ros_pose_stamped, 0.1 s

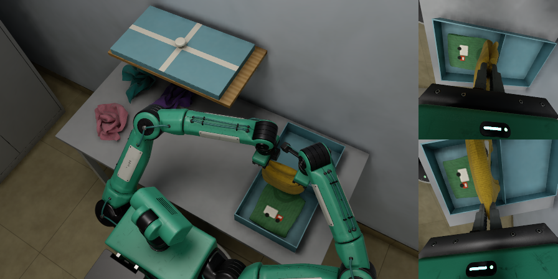R 468 -312 268, 10 9 -99, 99 2 10, 7. L 468 -180 267, 11 -4 -99, 99 2 11, 7. Base. Camera -96 -393 1452, 39 32 -86, 52 -85 -8
right_pose: {position: {x: 0.4683, y: -0.3119, z: 0.2675}, orientation: {x: 0.698, y: 0.713, z: 0.068, w: 0.002}}
right_gripper: {position: 0.0069}
left_pose: {position: {x: 0.4683, y: -0.1797, z: 0.2673}, orientation: {x: 0.701, y: 0.711, z: 0.024, w: 0.052}}
left_gripper: {position: 0.0073}
base: {forward: 0.0000, left: 0.0000, turn_left: 0.000}

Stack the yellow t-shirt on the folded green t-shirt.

right_pose: {position: {x: 0.4791, y: -0.3253, z: 0.2638}, orientation: {x: 0.697, y: 0.714, z: 0.068, w: 0.004}}
right_gripper: {position: 0.0041}
left_pose: {position: {x: 0.4789, y: -0.1931, z: 0.2633}, orientation: {x: 0.701, y: 0.711, z: 0.024, w: 0.054}}
left_gripper: {position: 0.0045}
base: {forward: 0.0000, left: 0.0001, turn_left: 0.000}
